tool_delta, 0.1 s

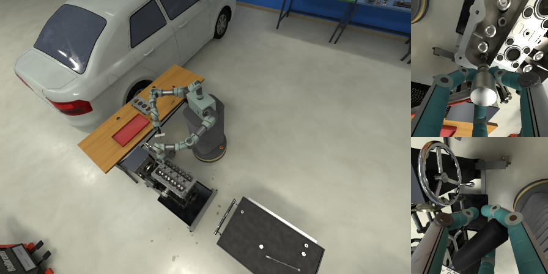R -680 1595 1028, -18 97 -18, 90 24 36, 18, tips 0 -10 147, 12 5 148, -3 28 144. L -554 1553 649, -8 99 -8, 34 -5 -94, 15, tips 0 24 145, 12 -4 146, -9 -4 145. Base. Camera 2515, -7 87 49, 100 9 0

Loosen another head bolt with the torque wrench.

R504434504501499490497t500500500i489504496m510441477 L499500500501500485512t499465479i469519472m525527471 B500500500
